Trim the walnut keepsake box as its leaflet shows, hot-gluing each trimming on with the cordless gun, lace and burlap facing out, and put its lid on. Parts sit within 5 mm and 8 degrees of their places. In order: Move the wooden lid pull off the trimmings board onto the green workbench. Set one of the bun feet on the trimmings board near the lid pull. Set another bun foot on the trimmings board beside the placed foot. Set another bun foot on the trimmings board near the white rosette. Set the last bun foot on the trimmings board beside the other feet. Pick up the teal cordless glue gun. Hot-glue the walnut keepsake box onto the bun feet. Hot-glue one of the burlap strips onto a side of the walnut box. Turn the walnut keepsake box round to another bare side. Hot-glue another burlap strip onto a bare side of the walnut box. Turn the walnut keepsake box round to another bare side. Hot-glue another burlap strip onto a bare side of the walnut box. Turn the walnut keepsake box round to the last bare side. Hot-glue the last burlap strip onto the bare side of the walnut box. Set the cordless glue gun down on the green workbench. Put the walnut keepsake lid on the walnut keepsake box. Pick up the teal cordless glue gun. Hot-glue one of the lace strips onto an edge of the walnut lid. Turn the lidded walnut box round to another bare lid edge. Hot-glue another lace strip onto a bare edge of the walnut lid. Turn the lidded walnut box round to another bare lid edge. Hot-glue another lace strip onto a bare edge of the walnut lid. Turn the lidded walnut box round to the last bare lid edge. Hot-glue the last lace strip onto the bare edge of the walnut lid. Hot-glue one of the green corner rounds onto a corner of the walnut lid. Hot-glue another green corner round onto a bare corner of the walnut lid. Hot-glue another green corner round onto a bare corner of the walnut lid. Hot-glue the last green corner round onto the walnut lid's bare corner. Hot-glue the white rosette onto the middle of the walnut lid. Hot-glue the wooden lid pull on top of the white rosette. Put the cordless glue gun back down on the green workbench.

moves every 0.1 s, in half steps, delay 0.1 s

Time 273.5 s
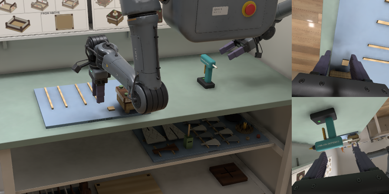C526 R593670713416545471531495405070e667590671 L459689630500600501466500594050e506646553

done
